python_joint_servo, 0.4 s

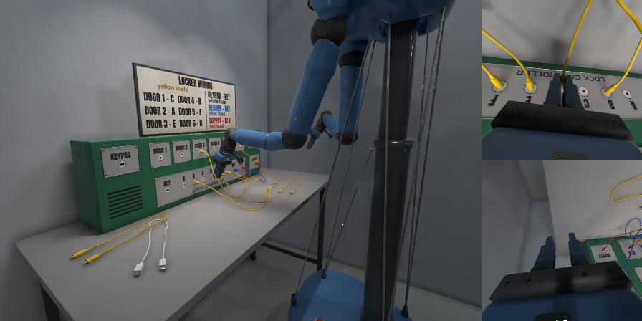R joints 56 -6 122 26 -102 -56, 353 -449 987, 46 7 -88, -15 99 0, 29. L joints -4 13 85 -7 -74 3, 601 209 896, 39 9 -91, 0 100 10, 10. Torso joints 780. Base. Camera -135 1027 1157, 57 -80 -17, -81 -58 -2
right.servo_j([0.972, -0.104, 2.126, 0.446, -1.774, -0.972])
right.gripper.move(0.029)
left.servo_j([-0.063, 0.219, 1.475, -0.122, -1.297, 0.055])
left.gripper.move(0.010)
torso.move(0.780)
base.move(0.000, 0.000, 0.000)

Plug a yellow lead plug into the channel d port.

left.servo_j([-0.064, 0.229, 1.459, -0.123, -1.292, 0.056])
left.gripper.move(0.000)
